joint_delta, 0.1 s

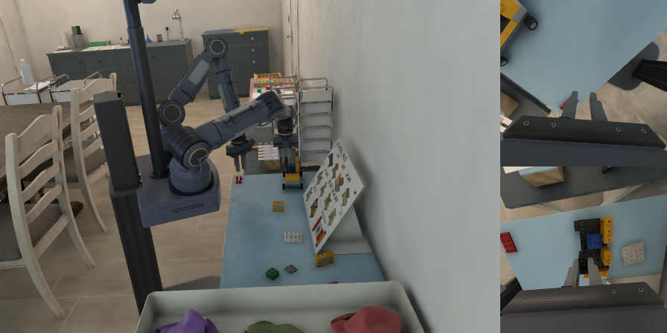R joints -19 86 31 51 -54 68 -11, 543 133 119, 0 0 -100, 92 -40 -1, 15. L joints 2 46 7 129 -77 26 8, 332 160 112, 0 0 -100, -94 -33 0, 23. Torso joints 588. Base. Camera -108 -1428 883, 26 87 -42, 94 -32 -7

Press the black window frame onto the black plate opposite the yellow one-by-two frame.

R502498500505500498501493 L498503501498501501502500
